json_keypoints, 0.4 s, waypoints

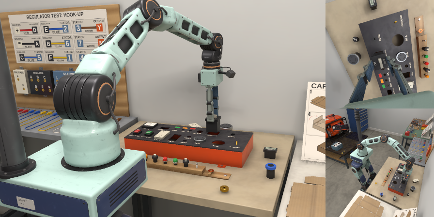R 669 -92 141, -1 0 -100, -100 0 1, 46. Base. Camera -578 -494 560, 86 43 -28, 43 -90 -6
{"arm": {"points": [669.6, -91.6, 260.9, 701.8, -91.8, 140.7, 636.1, -92.0, 141.0]}, "base": [0.0, 0.0, 0.000]}

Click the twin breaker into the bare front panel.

{"arm": {"points": [669.6, -91.7, 253.7, 695.8, -92.1, 133.5, 642.1, -91.8, 133.8]}}
